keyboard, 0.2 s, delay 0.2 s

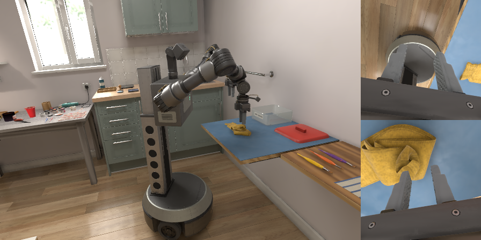R 339 441 1185, 0 100 0, 10 0 -99, 31. L 364 369 1592, 0 100 0, 28 0 -96, 42. Base. Camera 531, -2 32 95, 100 7 0

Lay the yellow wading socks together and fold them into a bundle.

R> a1 r3 w49 q3 z8
